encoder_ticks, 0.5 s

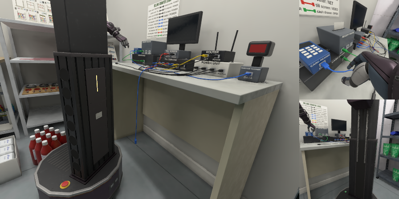R joints 73 28 122 104 -101 -31 90, 29 -582 997, -14 -51 -85, -96 28 -2, 15, tips 12 20 104, 13 59 105, 5 36 62, -8 34 55, -18 32 49. Torso joints 815. Base. Camera -684 530 939, 36 -88 -31, -92 -40 6
2883,2365,3431,3228,902,1694,3070,15,12,20,104,13,59,105,5,36,62,-8,34,55,-18,32,49,815,0,0,2048

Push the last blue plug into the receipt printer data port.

2951,2334,3470,3342,1083,1807,2828,15,12,21,104,12,59,106,5,36,62,-8,33,56,-18,32,50,815,0,0,2048
